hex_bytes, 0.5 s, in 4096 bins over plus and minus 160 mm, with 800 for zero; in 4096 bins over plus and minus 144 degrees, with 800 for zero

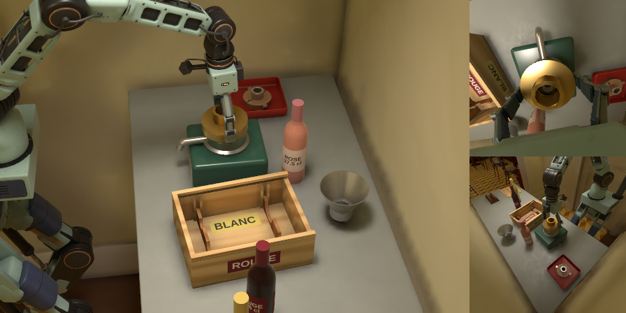R -18 1230 1475, 6 100 1, -22 0 98, 113. Base. Camera 1373, 0 67 74, 100 -1 0

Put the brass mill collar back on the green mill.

7C67F48368008048033FA800800800
